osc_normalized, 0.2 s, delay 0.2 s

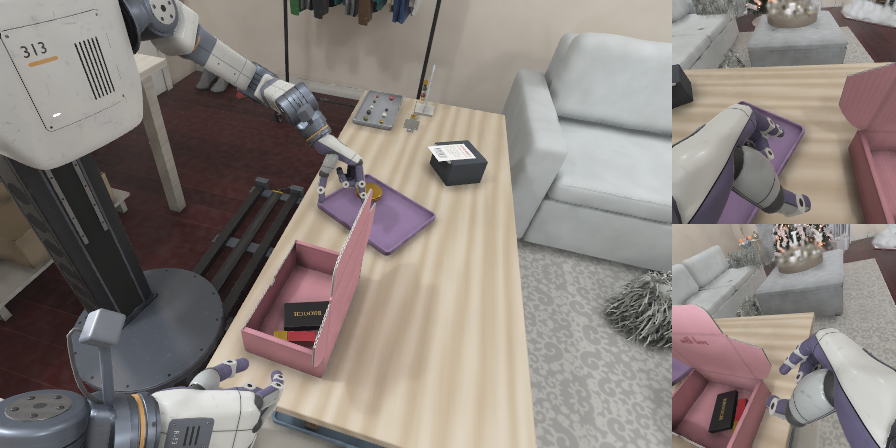R 626 -216 180, -11 78 -62, 99 14 0, 18, tips 15 24 125, 15 70 126, 6 44 74, -10 40 66, -21 39 60. L 541 226 114, 26 -46 -85, -87 -49 0, 55, tips 15 2 124, 15 -93 127, 6 -43 74, -10 -40 66, -21 -39 60. Base. Camera 786 -385 638, -29 68 -68, 90 44 6

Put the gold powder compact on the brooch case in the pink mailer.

[0.000, 0.000, 0.000, 0.000, 0.000, 0.000, 0.64, 0.000, 0.000, 0.000, 0.000, 0.000, 0.000, 0.000, 0.000, 0.000, 0.000, 0.000, 0.000, 0.000, 0.000, 0.000, -0.025, 0.289, -0.021, 0.000, 0.000, -0.009, -0.09, 0.000, -0.004, 0.003, 0.000, 0.005, 0.000, 0.000, -0.006, -0.005, 0.000, -0.006, 0.000, 0.005, -0.001, -0.004, 0.000, 0.000, 0.000]
